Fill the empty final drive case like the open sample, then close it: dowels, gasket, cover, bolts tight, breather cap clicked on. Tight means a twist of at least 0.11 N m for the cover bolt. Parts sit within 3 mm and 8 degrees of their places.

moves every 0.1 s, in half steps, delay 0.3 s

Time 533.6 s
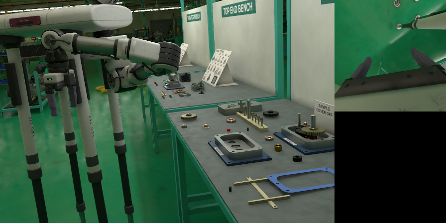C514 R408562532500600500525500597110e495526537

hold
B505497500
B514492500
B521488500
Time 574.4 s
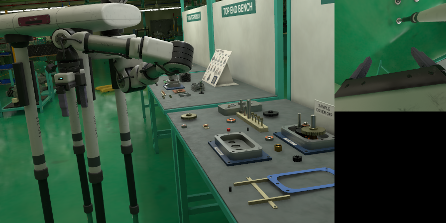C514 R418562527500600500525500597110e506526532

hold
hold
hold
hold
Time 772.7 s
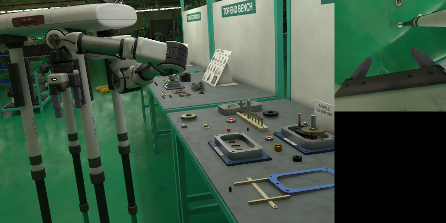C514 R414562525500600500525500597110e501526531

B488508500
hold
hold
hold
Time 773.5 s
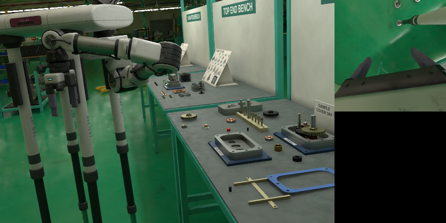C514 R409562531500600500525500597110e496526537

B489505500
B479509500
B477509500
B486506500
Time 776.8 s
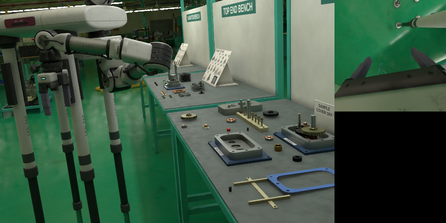C514 R401562536500600500525500597110e489526542

B502520500
B502513500
hold
hold
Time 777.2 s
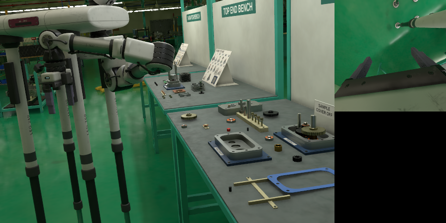C514 R404562543500600500525500597110e491526548

hold
hold
hold
hold
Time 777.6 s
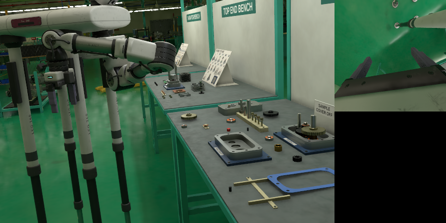C514 R404562543500600500525500597110e492526549

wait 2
B500497500
B500490500
B500482500
B499480500
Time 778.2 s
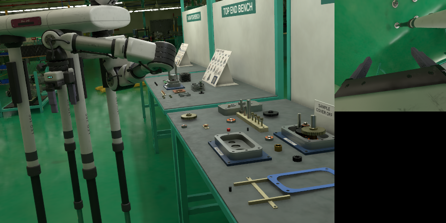C514 R404562544500600500525500597110e492526549

B499484500
hold
hold
hold
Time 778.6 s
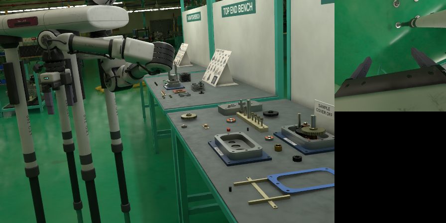C514 R402562536500600500525500597110e489526542

hold
hold
hold
hold
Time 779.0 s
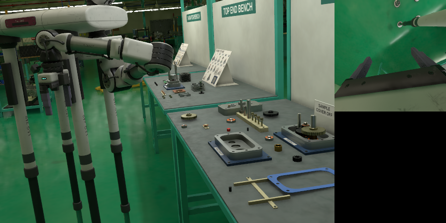C514 R402562536500600500525500597110e489526541

B500504500
B501512500
B503519500
B503521500
B502516500
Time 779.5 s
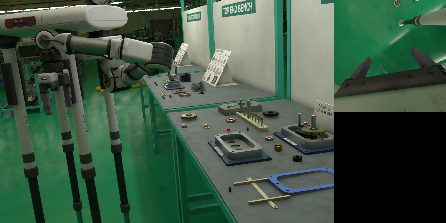C514 R402562537500600500525500597110e490526543

hold
hold
hold
hold
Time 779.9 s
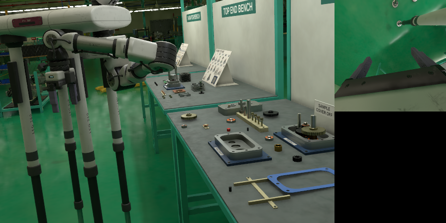C514 R406562545500600500525500597110e493526550

hold
hold
hold
B500499500
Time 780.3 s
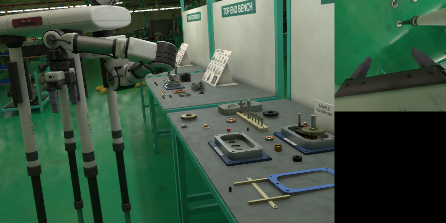C514 R405562544500600500525500597110e492526549

B499493500
B497484500
B496478500
B497480500
B499489500
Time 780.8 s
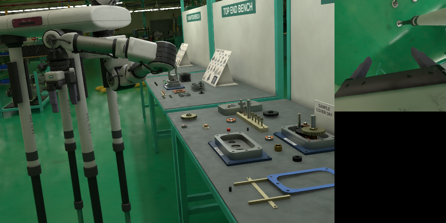C514 R405562543500600500525500597110e492526548

hold
hold
hold
hold
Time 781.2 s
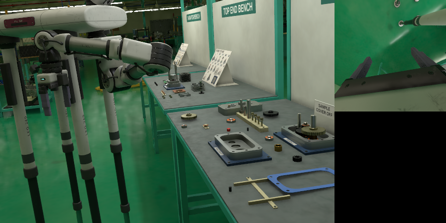C514 R402562535500600500525500597110e489526541

hold
hold
B502500500
B511499500
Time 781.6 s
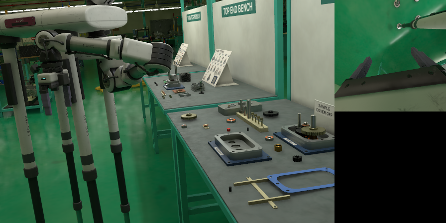C514 R402562536500600500525500597110e489526541

B524498500
B530498500
B525498500
hold
hold
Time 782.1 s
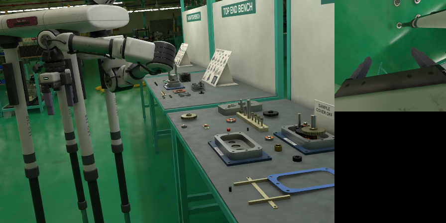C514 R406562535501600500525500597110e494526540

hold
hold
hold
hold
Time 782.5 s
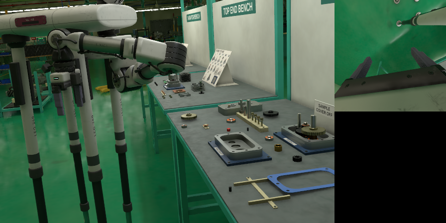C514 R412562532500600500525500597110e500526538

hold
hold
hold
B495502500
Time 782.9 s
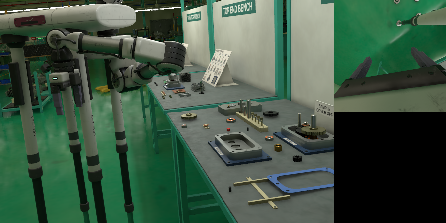C514 R412562532500600500525500597110e499526538

B485505500
B478507500
B481506500
hold
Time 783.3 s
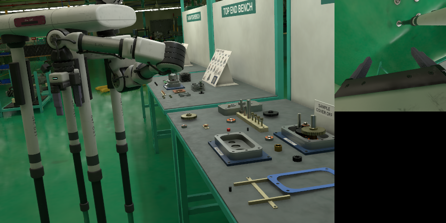C514 R411562533500600500525500597110e497526539

hold
hold
hold
hold
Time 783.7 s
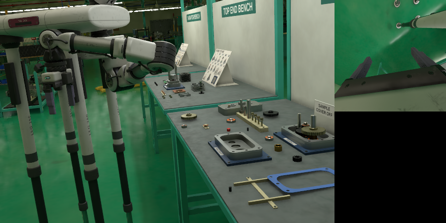C514 R405562537500600500525500597110e493526542

hold
hold
hold
hold
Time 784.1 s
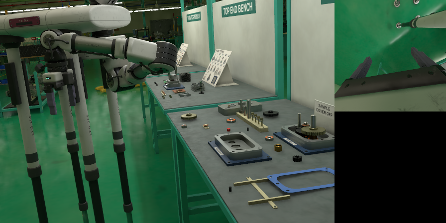C514 R406562537500600500525500597110e493526542

B506499500
B516497500
B523496500
B519497500
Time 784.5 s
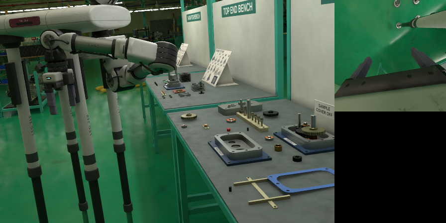C514 R406562537500600500525500597110e493526542

hold
hold
hold
hold
